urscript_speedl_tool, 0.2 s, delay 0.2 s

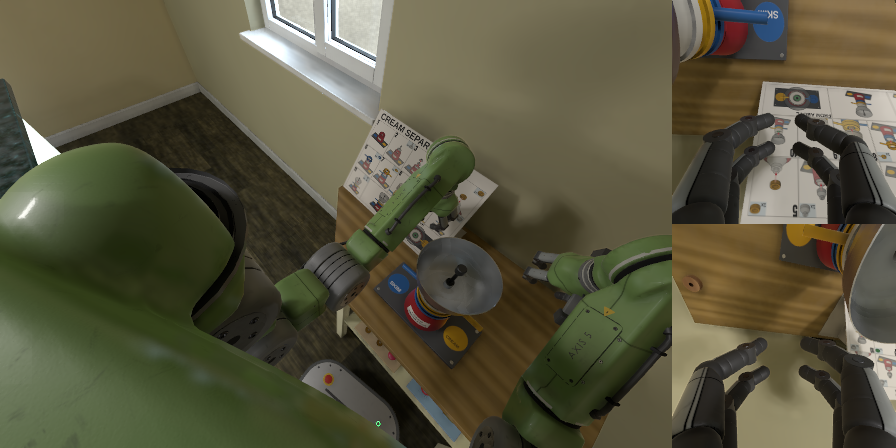R 440 519 212, 26 90 34, -79 0 61, 36, tips 19 -26 147, 18 26 146, -18 25 146, -18 -26 146. L 263 602 429, 19 97 16, -66 0 75, 22, tips 19 19 146, 18 -18 146, -18 -18 146, -18 18 146. Base. Camera 1591, 0 83 56, 100 0 0

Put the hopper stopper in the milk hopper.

speedl(in_tool([0.007, -0.034, 0.048, 0.00, 0.00, 0.00]), a=5) # right
rq_move(182) # right
set_thumb([0.000, 0.000, 0.000]) # right
set_index([0.000, 0.000, 0.000]) # right
set_middle([0.000, 0.000, 0.000]) # right
set_ring([0.000, 0.000, 0.000]) # right
speedl(in_tool([0.000, 0.000, 0.000, 0.00, 0.00, 0.00]), a=5) # left
rq_move(212) # left
set_thumb([0.000, 0.000, 0.000]) # left
set_index([0.000, 0.000, 0.000]) # left
set_middle([0.000, 0.000, 0.000]) # left
set_ring([0.000, 0.000, 0.000]) # left
set_base([0.000, 0.000, 0.00])
